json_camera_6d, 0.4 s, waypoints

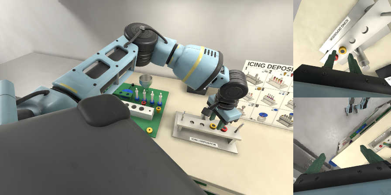R 425 161 -21, 0 73 68, -67 -51 55, 110. L 297 107 506, 16 70 70, -23 -66 72, 38. Base. Head 48 43. Camera 1409, 0 -74 -68
{"right": {"position": [0.425, 0.161, -0.021], "rotation": [-0.747, 0.451, -0.489, -0.665, -0.509, 0.546], "gripper": 0.110}, "left": {"position": [0.297, 0.107, 0.506], "rotation": [-0.960, 0.274, -0.050, -0.226, -0.659, 0.717], "gripper": 0.038}, "base": [0.000, 0.000, 0.000], "head": [0.842, 0.744]}

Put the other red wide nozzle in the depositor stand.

{"right": {"position": [0.425, 0.161, -0.022], "rotation": [-0.746, 0.451, -0.489, -0.666, -0.506, 0.549], "gripper": 0.110}, "left": {"position": [0.245, 0.048, 0.492], "rotation": [-0.934, 0.327, -0.145, -0.330, -0.632, 0.701], "gripper": 0.038}, "base": [0.000, 0.000, 0.000], "head": [0.828, 0.744]}
